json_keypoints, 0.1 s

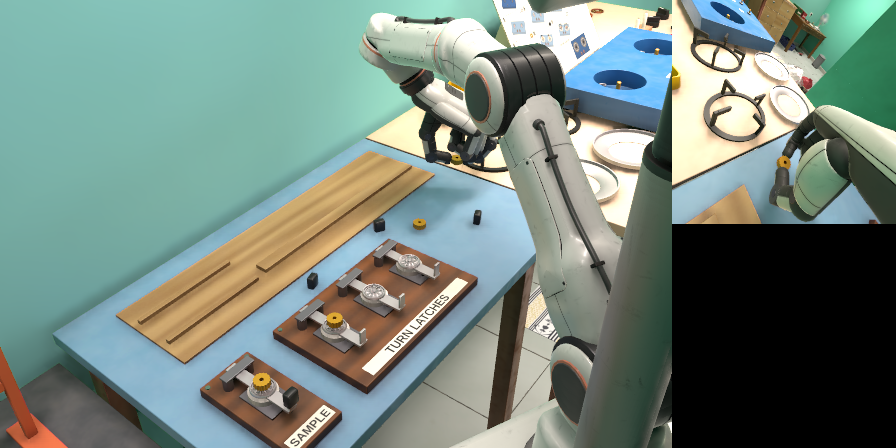R 673 -208 48, 0 0 -100, -56 -83 0, 7, tips 24 46 154, 25 86 156, 9 64 89, -14 61 80, -31 60 73. Base. Camera -288 490 736, 75 -34 -57, -44 -90 -4
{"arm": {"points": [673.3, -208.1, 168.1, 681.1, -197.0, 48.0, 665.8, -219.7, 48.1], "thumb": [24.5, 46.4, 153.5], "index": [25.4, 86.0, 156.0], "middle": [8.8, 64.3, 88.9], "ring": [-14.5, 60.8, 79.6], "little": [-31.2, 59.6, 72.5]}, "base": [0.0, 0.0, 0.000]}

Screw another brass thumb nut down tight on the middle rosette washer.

{"arm": {"points": [643.0, -170.9, 183.1, 647.5, -162.0, 63.1, 638.9, -180.0, 63.1], "thumb": [25.0, 50.1, 152.4], "index": [26.2, 80.9, 153.8], "middle": [8.8, 64.4, 88.7], "ring": [-14.1, 60.6, 79.9], "little": [-30.3, 59.1, 73.0]}}
